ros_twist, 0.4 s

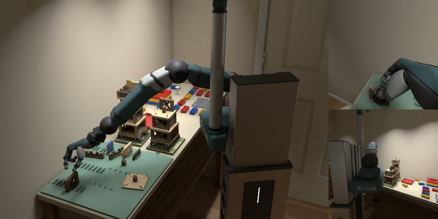R -64 777 109, -51 33 -79, 53 85 2, 13, tips 16 27 124, 15 67 125, 6 43 74. Base. Camera -1262 478 931, 90 -7 -44, -10 -99 -3

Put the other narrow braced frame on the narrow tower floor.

twist: {linear: {x: -0.002, y: 0.002, z: -0.034}, angular: {x: -0.01, y: 0.00, z: 0.01}}
gripper: {position: 0.013}
thumb: {thumb_x: 0.000, thumb_y: 0.000, thumb_z: 0.000}
index: {index_x: 0.000, index_y: 0.000, index_z: 0.000}
middle: {middle_x: 0.000, middle_y: 0.000, middle_z: 0.000}
cmd_vel: {linear: {x: 0.000, y: 0.000}, angular: {z: 0.000}}
